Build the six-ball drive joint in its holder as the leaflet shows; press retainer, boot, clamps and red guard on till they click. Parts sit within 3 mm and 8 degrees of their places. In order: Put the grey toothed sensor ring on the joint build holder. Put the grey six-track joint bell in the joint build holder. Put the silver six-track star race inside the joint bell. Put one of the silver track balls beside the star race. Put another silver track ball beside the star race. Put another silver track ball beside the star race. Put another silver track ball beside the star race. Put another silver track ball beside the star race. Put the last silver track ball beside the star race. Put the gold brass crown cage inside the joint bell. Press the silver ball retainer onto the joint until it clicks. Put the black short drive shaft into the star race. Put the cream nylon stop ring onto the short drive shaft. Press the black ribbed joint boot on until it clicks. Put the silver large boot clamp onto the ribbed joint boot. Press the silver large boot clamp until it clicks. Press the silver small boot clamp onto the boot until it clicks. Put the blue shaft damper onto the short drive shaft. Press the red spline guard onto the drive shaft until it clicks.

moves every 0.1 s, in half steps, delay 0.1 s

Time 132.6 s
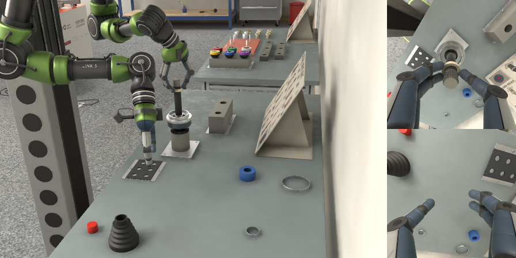C524 R463637518500600500492500600061t500461646i512538646m488539646e377567530 L482620598500600500593500536027t500523645i512479646m488480646e413573660

L498550507466500488500
L496522507457500484500
L496510507452500481500i500504499m500504499
L496506507451500479500
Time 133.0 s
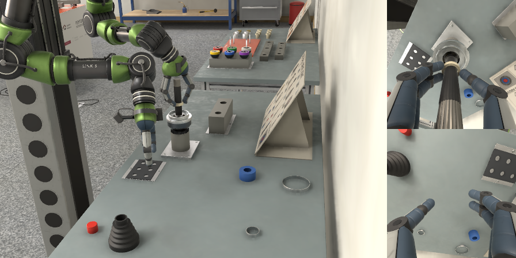C524 R463637518500600500492500600061t500461646i512538646m488539646e377567530 L482629598505599487593500536027t500523645i512479646m488479647e407571665

L496506507452500481500
L497512505461500485500i500505499
L497522503472500488500
L498530500486500493500i500502500
